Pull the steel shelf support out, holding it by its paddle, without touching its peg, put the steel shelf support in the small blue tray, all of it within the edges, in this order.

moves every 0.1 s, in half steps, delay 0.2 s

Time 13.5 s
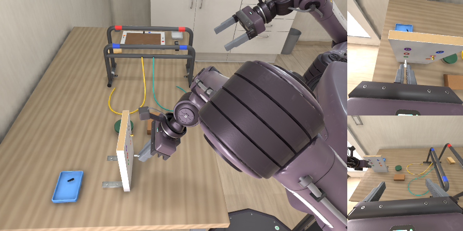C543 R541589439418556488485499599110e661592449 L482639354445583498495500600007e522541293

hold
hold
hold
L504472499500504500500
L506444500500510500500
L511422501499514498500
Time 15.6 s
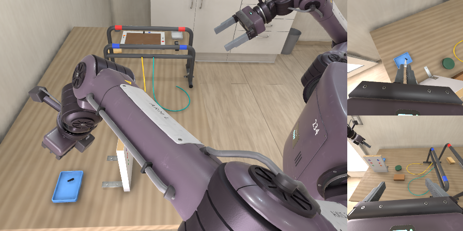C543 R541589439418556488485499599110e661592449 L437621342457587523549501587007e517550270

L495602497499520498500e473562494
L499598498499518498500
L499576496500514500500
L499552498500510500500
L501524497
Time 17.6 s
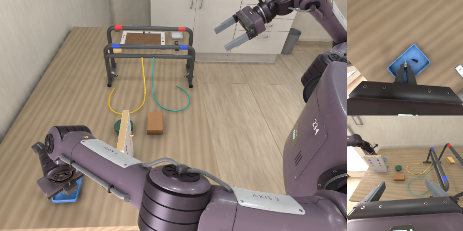C543 R541589439418556488485499599110e661592449 L426668344479596520568500574007e504580291

L501498497502500499510
L501498497
hold
hold
L503496497
L504480494
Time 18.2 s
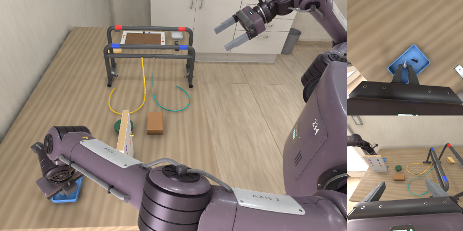C543 R541589439418556488485499599110e661592449 L426668344479596520568499574017e504580291

L506464494500500500512
L510454491503498503500
L511450488506498506524
L514440485510500511500
L518430484513500515536
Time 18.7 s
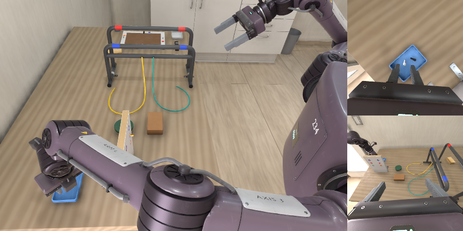C543 R541589439418556488485499599110e661592449 L427661343478595521567499574029e504576287

L522422482516500516500
L522422482516500516523
L516440484512500511500
L510460491507500508500
L505482496
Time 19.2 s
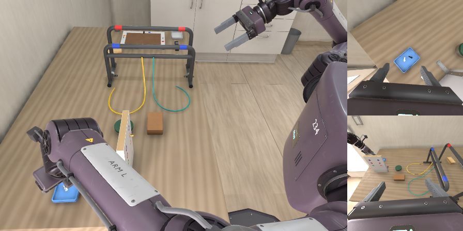C543 R541589439418556488485499599110e661592449 L431642339465588532567500574090e509567265

hold
L501498497
hold
hold
hold
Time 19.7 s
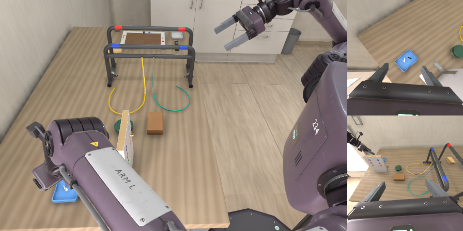C543 R541589439418556488485499599110e661592449 L433637338462586535567500574090e511566260

hold
hold
hold
hold
hold
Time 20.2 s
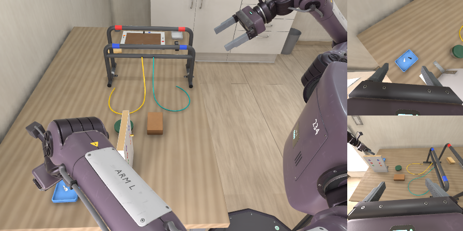C543 R541589439418556488485499599110e661592449 L433637337462586535567500574090e511566260

hold
hold
hold
hold
hold
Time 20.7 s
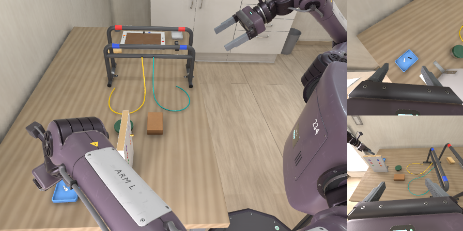C543 R541589439418556488485499599110e661592449 L433637337462586535567500574090e511566260

done
